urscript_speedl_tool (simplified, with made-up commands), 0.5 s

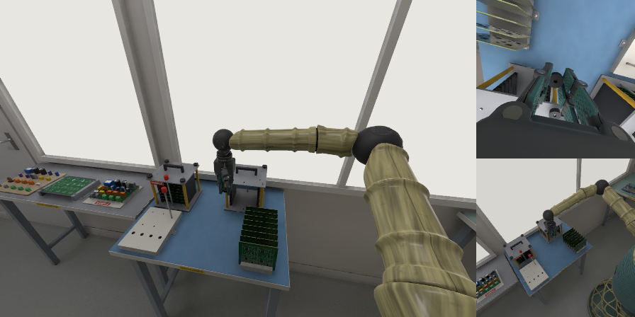R -56 495 631, 0 100 0, -98 0 22, 22. Base. Camera 1554, 0 48 88, 100 0 0

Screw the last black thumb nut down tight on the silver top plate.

speedl(in_tool([-0.119, -0.226, -0.079, 0.00, 0.00, -1.06]), a=5)
rq_move(254)
set_base([0.000, 0.000, 0.000])
